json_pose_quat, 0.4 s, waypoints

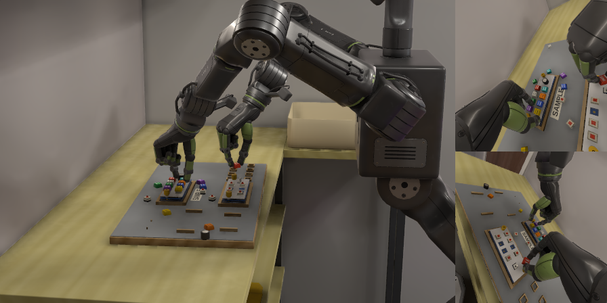R 384 -58 91, -1 0 -100, 84 55 0, 2, tips 16 35 125, 16 59 126, 7 45 65, -10 43 57, -22 41 52. L 498 45 83, -4 -4 -100, -75 66 0, 13, tips 15 -27 125, 15 -67 126, 6 -44 74, -10 -40 66, -21 -39 60. Base. Camera 174 1693 581, 13 -96 -26, -99 -13 0
{"right": {"position": [0.384, -0.058, 0.091], "rotation": [0.004, -0.476, -0.879, 0.000], "gripper": 0.002, "thumb": [0.016, 0.035, 0.125], "index": [0.016, 0.059, 0.126], "middle": [0.007, 0.045, 0.065], "ring": [-0.010, 0.043, 0.057], "little": [-0.022, 0.041, 0.052]}, "left": {"position": [0.498, 0.045, 0.083], "rotation": [0.027, 0.410, -0.912, 0.010], "gripper": 0.013, "thumb": [0.015, -0.027, 0.125], "index": [0.015, -0.067, 0.126], "middle": [0.006, -0.044, 0.074], "ring": [-0.010, -0.040, 0.066], "little": [-0.021, -0.039, 0.060]}, "base": [0.000, 0.000, 0.000]}

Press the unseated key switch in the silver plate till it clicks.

{"right": {"position": [0.389, -0.033, 0.086], "rotation": [0.000, -0.664, -0.748, 0.000], "gripper": 0.000, "thumb": [0.017, 0.044, 0.122], "index": [0.017, 0.050, 0.123], "ring": [-0.011, 0.042, 0.057], "little": [-0.021, 0.041, 0.052]}, "left": {"position": [0.517, 0.050, 0.083], "rotation": [0.018, 0.629, -0.777, 0.011], "middle": [0.006, -0.043, 0.074], "little": [-0.021, -0.039, 0.059]}}
